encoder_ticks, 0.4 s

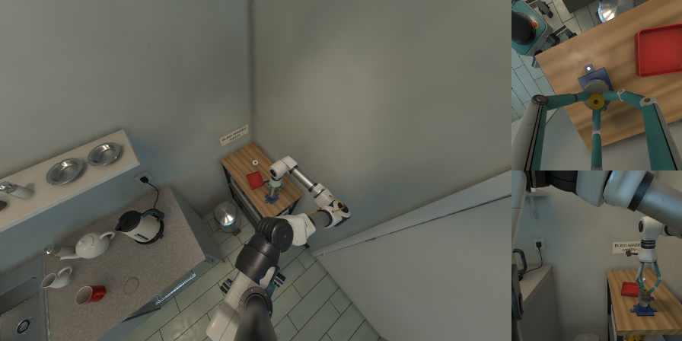R joints -53 42 54 113 -118 93 -122, 171 -553 110, 0 0 -100, 26 -97 0, 24, tips 0 -19 199, 15 9 199, -17 9 200. Torso joints 547. Base. Camera 6 -71 1197, 28 -44 -85, -85 -53 0
1450,2529,2668,3335,706,3107,661,24,0,-19,199,15,9,199,-17,9,200,547,0,0,2048

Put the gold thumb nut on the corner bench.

1493,2510,2668,3476,614,3142,885,9,0,-10,196,4,2,195,-5,2,195,548,0,0,2048
